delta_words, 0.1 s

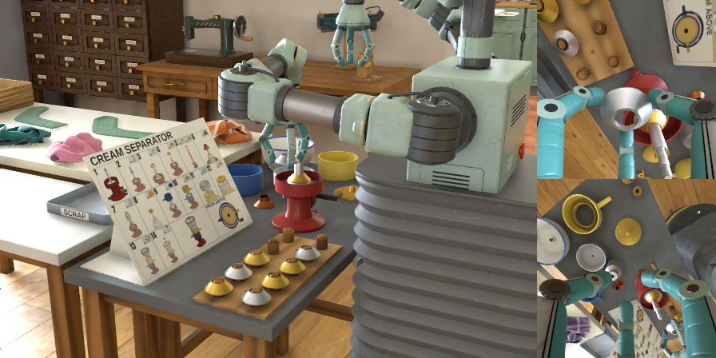R 225 294 1904, 0 100 0, -1 0 -100, 39, tips 0 -28 146, 24 14 146, -24 14 146. L 43 480 1592, 0 100 0, -93 0 36, 55, tips 0 35 146, 31 -18 146, -30 -17 147. Base. Camera 675, 0 32 95, 100 0 0

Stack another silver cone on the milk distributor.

R right 0 open 1t500500500i501500500m500500500 L right 17 up 40 away 50 tipaway 0 close 15t500497500i498501499m502501500 B500500500
